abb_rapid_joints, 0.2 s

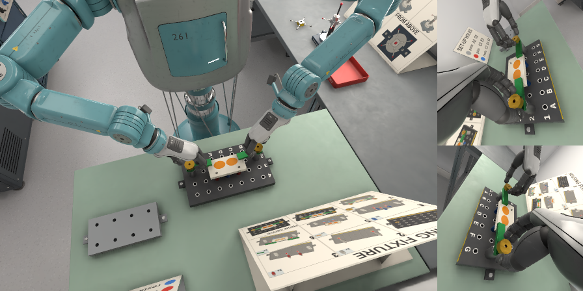R joints 84 48 -96 110 79 -42 -4, 453 -110 98, 0 0 -100, 39 92 -1, 35, tips 16 22 124, 24 71 125, 6 72 125. L joints 101 43 -117 111 76 -30 11, 453 102 97, 0 0 -100, -45 89 0, 35, tips 15 -22 125, 23 -71 125, 7 -72 126. Torso joints 308. Base. Camera 777 -79 719, -50 9 -86, 26 97 -4
T_ROB_R: MoveAbsJ [84.5,47.5,-96.0,110.0,79.0,-42.1,-4.0], vmax, fine, tool0;
T_ROB_R: g_MoveTo 35.3;
T_ROB_R: Set_thumb [15.5,21.6,124.1];
T_ROB_R: Set_index [23.8,71.3,125.2];
T_ROB_R: Set_middle [6.0,72.4,125.3];
T_ROB_L: MoveAbsJ [100.6,43.0,-116.9,111.4,75.7,-29.9,11.1], vmax, fine, tool0;
T_ROB_L: g_MoveTo 34.8;
T_ROB_L: Set_thumb [15.4,-21.9,124.8];
T_ROB_L: Set_index [23.2,-71.4,125.3];
T_ROB_L: Set_middle [6.7,-71.9,125.6];
Set_torso [307.6];
Set_base [0.0,0.0,0.0];

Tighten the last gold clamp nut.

T_ROB_R: MoveAbsJ [83.9,44.8,-93.7,102.3,98.0,-47.2,-34.5], vmax, fine, tool0;
T_ROB_R: Set_thumb [15.6,21.1,124.2];
T_ROB_R: Set_index [23.8,71.8,125.2];
T_ROB_R: Set_middle [6.0,72.2,125.2];
T_ROB_L: MoveAbsJ [95.6,44.3,-111.2,117.5,51.8,-41.0,44.8], vmax, fine, tool0;
T_ROB_L: Set_thumb [15.4,-21.6,124.8];
T_ROB_L: Set_index [23.2,-71.5,125.2];
T_ROB_L: Set_middle [6.7,-71.8,125.7];
Set_base [0.1,0.0,0.0];
